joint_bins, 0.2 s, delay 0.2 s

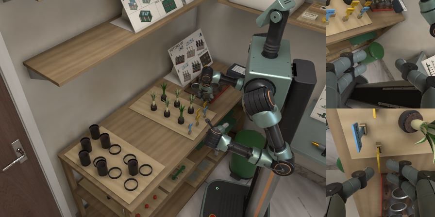R joints -15 11 119 -1 -105 23, 328 -322 121, -2 -20 -98, 94 -35 5, 18, tips 0 -18 145, 12 17 147, -12 17 147. L joints -35 6 138 64 -97 55, 207 52 254, -8 -84 -53, -73 -31 60, 44, tips 0 31 145, 12 -30 147, -12 -30 147. Torso joints 849. Base. Camera 198 1221 1409, 19 -72 -67, -97 -26 0

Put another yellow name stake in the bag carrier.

127 126 121 126 135 127 21 128 128 129 128 126 129 128 127 129 128 128 128 128 128 128 90 128 128 128 128 128 128 128 128 128 128 128 128 128
